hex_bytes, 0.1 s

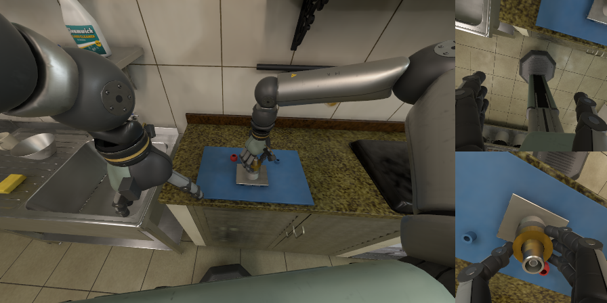R 113 497 389, 0 100 -3, -90 -1 -44, 51, tips 0 -33 144, 23 28 146, 0 36 147, -23 29 146. L -138 307 146, 0 100 0, 99 0 10, 126, tips 0 76 145, 23 -74 147, 0 -74 147, -23 -74 147. Base. Camera 610, 0 74 67, 100 0 0

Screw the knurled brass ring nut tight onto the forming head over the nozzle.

8047FD8027EE7F1A99B76800800800800800800800800800800800800800800800800800800000800800800800800800800800800800800800800800800
